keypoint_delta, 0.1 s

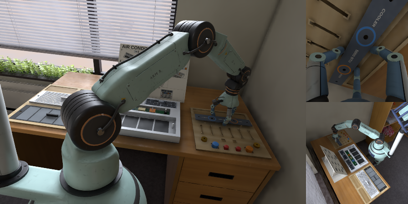R 398 537 722, 1 100 1, 9 -1 100, 72, tips 0 -44 147, 38 22 147, -38 22 146. Base. Camera 562, 4 54 84, 100 -7 0

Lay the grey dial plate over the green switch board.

R500500500501500511499500489t500507500i495496500m505497500 B500500500
